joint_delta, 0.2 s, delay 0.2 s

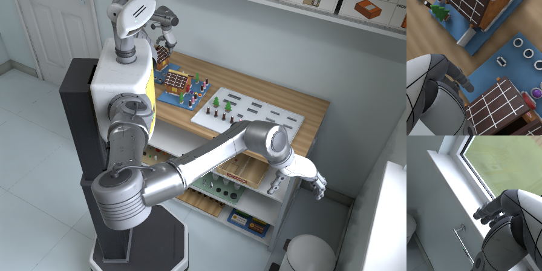R joints 78 107 -66 127 86 -61 46, 543 -441 496, 0 0 -100, 100 0 0, 104, tips 9 -10 133, 25 112 135, 7 113 135, -11 113 131. L joints -50 79 22 76 93 -59 -70, 109 886 148, -43 41 -81, -71 41 58, 52, tips 11 -4 134, 16 -97 135, 7 -47 80, -11 -43 71. Torso joints 843. Base. Camera 251 -1039 1265, 5 72 -69, 100 -3 4

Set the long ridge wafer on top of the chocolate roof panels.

R502498502497503496498500t500500500 L486469585624444438605476t503483500i500518500m500500500r500500499 T498 B500500500
